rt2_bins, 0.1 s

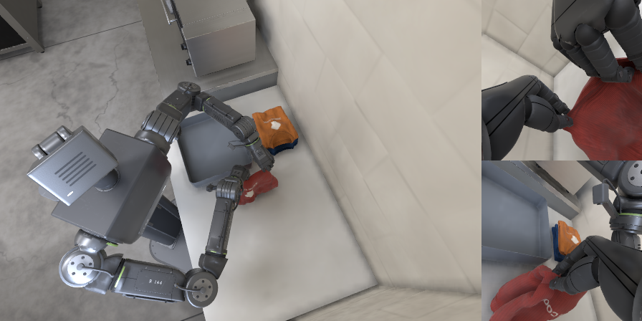R 308 234 206, 5 7 -100, -13 99 7, 2, tips 12 28 106, 18 43 106, 2 43 106, -11 41 103, -24 40 92. L 392 305 204, 23 0 -97, -77 61 -18, 0, tips 12 -31 105, 17 -42 106, 2 -40 106, -11 -38 102, -23 -40 91. Base. Camera 490 -78 1208, -18 35 -92, 93 35 -5

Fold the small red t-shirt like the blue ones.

0 131 124 125 128 128 128 255 128 128 128 128 128 128 128 128 128 128 128 128 128 128 128 131 124 125 128 129 128 255 128 128 128 128 128 128 128 128 128 128 128 128 128 128 128 128 128 128
